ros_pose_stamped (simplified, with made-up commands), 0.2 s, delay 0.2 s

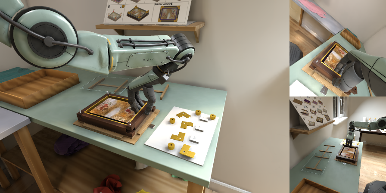R 336 -493 64, 2 -1 -100, 67 74 1, 17, tips 19 37 149, 28 72 150, 5 73 149, -17 73 145. Base. Camera -209 -360 411, 86 -23 -46, -27 -96 -3
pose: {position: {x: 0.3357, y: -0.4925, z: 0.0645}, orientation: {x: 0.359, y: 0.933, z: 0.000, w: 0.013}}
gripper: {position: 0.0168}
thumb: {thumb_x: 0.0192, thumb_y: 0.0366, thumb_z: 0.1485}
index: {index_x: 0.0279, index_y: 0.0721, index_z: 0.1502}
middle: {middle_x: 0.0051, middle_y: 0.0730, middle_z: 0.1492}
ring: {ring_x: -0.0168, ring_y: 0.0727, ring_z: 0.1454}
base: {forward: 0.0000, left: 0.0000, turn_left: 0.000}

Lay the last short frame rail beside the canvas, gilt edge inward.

pose: {position: {x: 0.3357, y: -0.4932, z: 0.0619}, orientation: {x: 0.359, y: 0.933, z: 0.007, w: 0.000}}
gripper: {position: 0.0021}
thumb: {thumb_x: 0.0198, thumb_y: 0.0551, thumb_z: 0.1433}
index: {index_x: 0.0272, index_y: 0.0597, index_z: 0.1461}
middle: {middle_x: 0.0054, middle_y: 0.0693, middle_z: 0.1478}
ring: {ring_x: -0.0166, ring_y: 0.0702, ring_z: 0.1445}
